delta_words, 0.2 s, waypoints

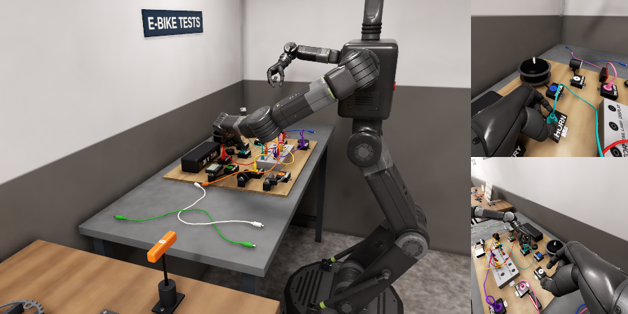R 203 307 1842, 9 82 -57, -99 0 -15, 11, tips 15 29 125, 15 65 126, 6 44 74, -10 41 66, -21 39 60. L 17 539 1571, 54 81 24, 40 0 -91, 12, tips 14 -28 124, 15 -66 125, 7 -44 67, -10 -41 60, -22 -40 54. Base. Camera 1421, -1 35 94, 100 2 0

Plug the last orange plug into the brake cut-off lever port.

R right 0 tipaway 0 open 1t500500500i500501500m500500499r500500500l501499499 L down 1 tipaway 0 close 1t501499500i500502500m500499504r500501504l501501503 B500499500
